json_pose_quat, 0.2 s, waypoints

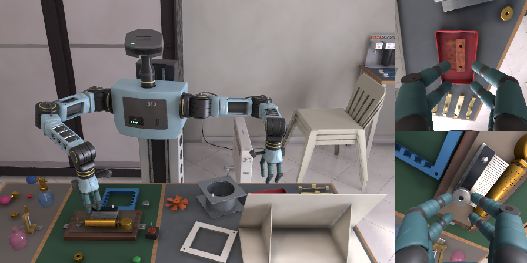R 523 -92 880, 0 0 -100, 75 66 0, 26, tips 18 -20 131, 19 21 131, -19 20 130, -19 -21 131. L 275 551 920, 0 0 -100, -94 -35 0, 31, tips 19 23 131, 19 -24 131, -19 -23 131, -19 23 131. Base. Camera 1536 478 1733, -88 -15 -45, -17 99 0
{"right": {"position": [0.523, -0.092, 0.880], "rotation": [0.002, -0.415, -0.910, -0.001], "gripper": 0.026, "thumb": [0.018, -0.020, 0.131], "index": [0.019, 0.021, 0.131], "middle": [-0.019, 0.020, 0.130], "ring": [-0.019, -0.021, 0.131]}, "left": {"position": [0.275, 0.551, 0.920], "rotation": [0.000, 0.822, -0.569, -0.002], "gripper": 0.031, "thumb": [0.019, 0.023, 0.131], "index": [0.019, -0.024, 0.131], "middle": [-0.019, -0.023, 0.131], "ring": [-0.019, 0.023, 0.131]}, "base": [0.000, 0.000, 0.000]}

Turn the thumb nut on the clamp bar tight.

{"right": {"gripper": 0.009, "thumb": [0.019, -0.019, 0.131], "index": [0.019, 0.018, 0.131], "middle": [-0.019, 0.018, 0.130], "ring": [-0.019, -0.018, 0.131]}, "left": {"index": [0.019, -0.023, 0.131]}}
